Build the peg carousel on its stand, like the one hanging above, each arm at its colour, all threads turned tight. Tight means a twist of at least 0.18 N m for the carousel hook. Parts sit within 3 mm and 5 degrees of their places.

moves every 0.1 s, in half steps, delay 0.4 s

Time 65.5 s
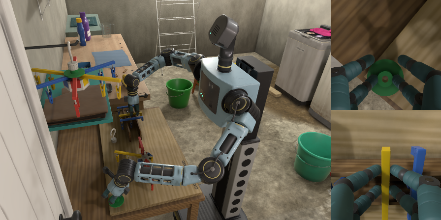C533 R454719576500600500528500404010t519487631i519513631m481512632r481486632e508647629 L447726428466591524556500583033t519525631i519476631m481480633r481518633e543673414

R522420451500464500500
R534448418500440500500
R546472387500416498500
R554488366500400500500
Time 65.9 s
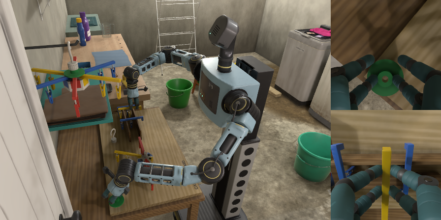C533 R454705576500600500529500404006t519490630i519512631m481510631r481488630e508643630 L447726428466591524556500583033t519525631i519476631m481480633r481518633e543674414

R559496354500392500500
R561500350500390500500
R561500350498388500500e424512394
R561500350498388498500
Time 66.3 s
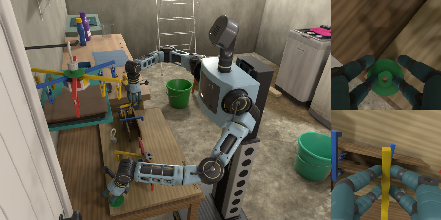C533 R459694562500600500561500421006t519490630i519511631m481510631r481488630e501644624 L447726428466591524556500583033t519525631i519476631m481480633r481518633e543674414

R561498350498388500500
R563498350498388500500
R561498350498388500500
R561498350498388500500
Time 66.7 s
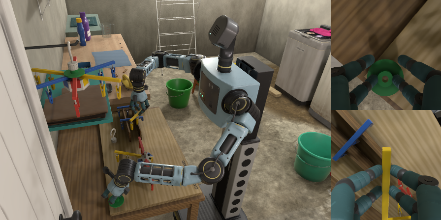C533 R469694537500600500596500474006t519490630i519512631m481510631r481488630e488646608 L447726428466591524556500583033t519525631i519476631m481480633r481518633e543673414

R561500348498388500500
R561500352498390500500
R559500356498394500500
R551500375496408500500e517486375
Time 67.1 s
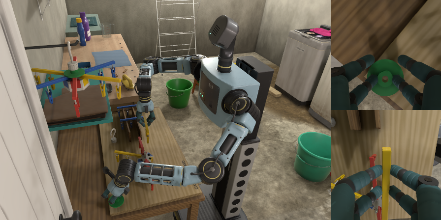C533 R478694514500600500595500530006t519490630i519511631m481510631r481488630e481648590 L447726428466591524556500583033t519525631i519476631m481480633r481518633e543673414

R541500403496428500500
R527510436496452500500
R512528469498474500500
R505554488
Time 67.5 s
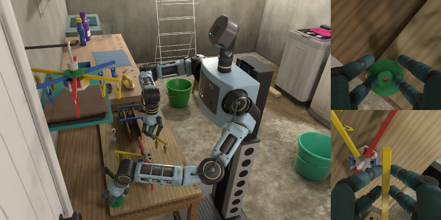C533 R488694489501600501557499582006t519490630i519511631m481510631r481488630e480647564 L448726428466591524556500583033t519525631i519476631m481480633r481518633e543673414

R502578500
R500580502498500500500i500469481r500528484
R500568504
R500544502
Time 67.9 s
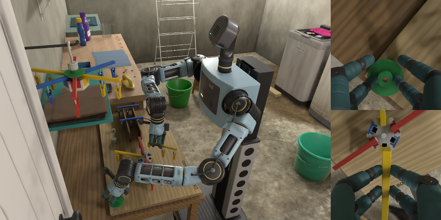C533 R493696475501600501526499596006t519490630i519511631m481510631r481488630e483646551 L448726428466591524556500583033t519525631i519476631m481480633r481518633e543674414

hold
hold
hold
hold
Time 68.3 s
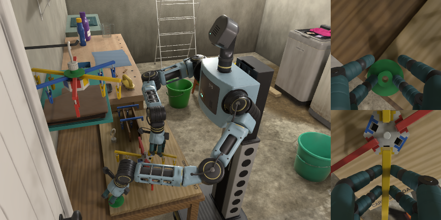C533 R493708475501600501525499597006t519490630i519511631m481510631r481488630e484652551 L447726428466591524556500583033t519525631i519476631m481480633r481518633e543674414

hold
R502498504
R502498506
hold
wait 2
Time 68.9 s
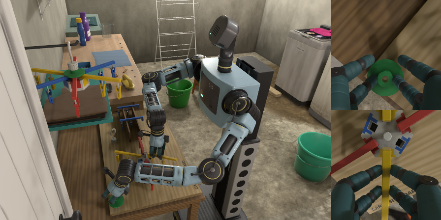C533 R493711475501600500525499597006t519490630i519511631m481510631r481488630e484653551 L448726428466591524556500583033t519525631i519476631m481480633r481518633e543674414

hold
R502500502500498500500
R506500502504494500500
R506502504504492500500
R506502504
R504504502
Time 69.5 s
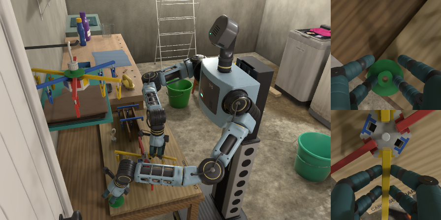C533 R493711475501600500525500597006t519490630i519511631m481510631r481488630e484653551 L448726428466591524556500583033t519525631i519476631m481480633r481518633e543674414

R502504502
R502504502
R502504502
R502504502
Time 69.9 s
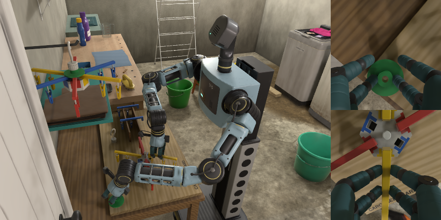C533 R494712476501600502522498598006t519490630i519511631m481510631r481488630e484653551 L448726428466591524556500583033t519525631i519476631m481480633r481518633e543674414

R502506502
R502508504
R502510504
R502510504
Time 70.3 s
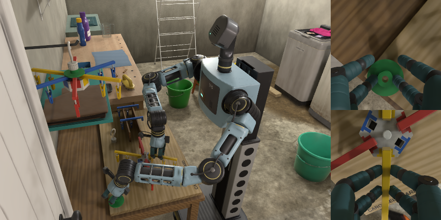C533 R494713476501600502521498598006t519490630i519511631m481510631r481488630e484654550 L448726428466591524556500583033t519525631i519476631m481480633r481518633e543674414

R500512502
R500512502
R502512502
R502512502t500518491i500469480
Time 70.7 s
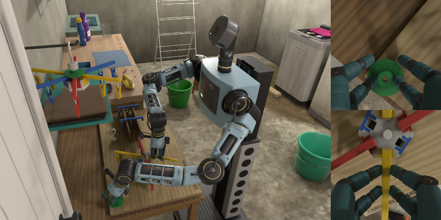C533 R494714476501600502521498598006t519490630i519511631m481510631r481488630e484654550 L448726428466591524556500583033t519525631i519476631m481480633r481518633e543674414

R502512502
R502510502
hold
hold
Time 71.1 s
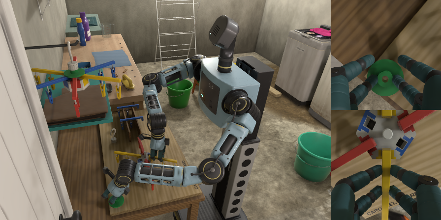C533 R494716476501600502521498598006t519490630i519511631m481510631r481488630e485655550 L448726428466591524556500583033t519525631i519476631m481480633r481518633e543674414

hold
Rt500510496i500483492m500484493r500515494
R500498502t500501500i500501500m500501500r500501500
Rt500498500i500502500m500502500r500498500
